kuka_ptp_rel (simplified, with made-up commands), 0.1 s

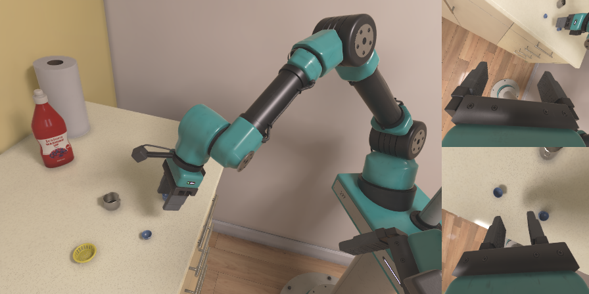R joints -24 50 82 -35 38 -148, 763 6 79, 36 10 -93, 25 -97 0, 42. L joints -1 2 115 2 31 172, 528 323 243, 54 -31 -78, -12 -95 30, 94. Camera 761 458 567, -18 -78 -60, -98 14 11

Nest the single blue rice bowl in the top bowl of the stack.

R: PTP_REL {A1 -0.21, A2 1.76, A3 -3.07, A4 0.87, A5 1.18, A6 -0.95}
